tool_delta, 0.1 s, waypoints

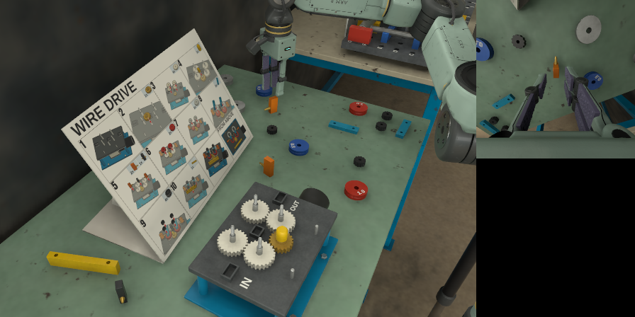R 94 563 962, 0 100 0, -52 0 85, 32. Base. Camera 1467, 0 65 76, 100 0 0

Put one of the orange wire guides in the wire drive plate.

R501501513500500502500 B499500500
